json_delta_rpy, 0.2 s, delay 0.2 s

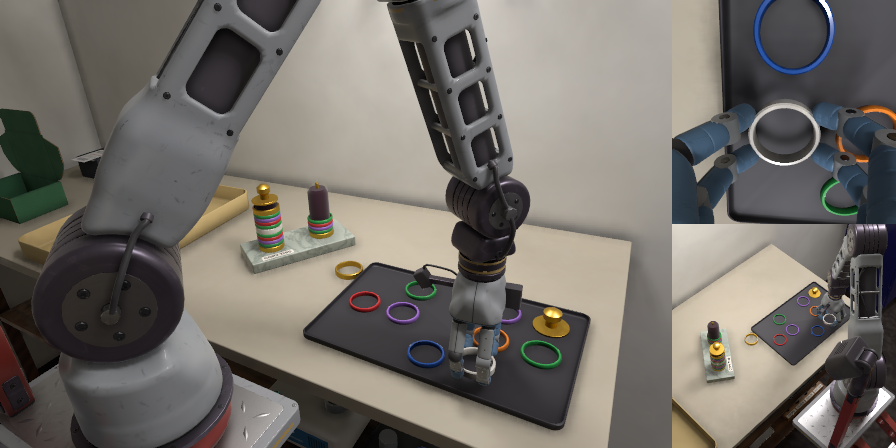R 608 -273 29, 0 0 -100, 99 11 0, 42, tips 19 -29 146, 18 30 146, -18 30 146, -18 -29 146. Base. Camera 60 -411 524, 75 49 -44, 52 -85 -7

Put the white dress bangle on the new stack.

{"arm": {"position": {"x": 16.3, "y": 26.3, "z": 31.1}, "grip": 0.22}}
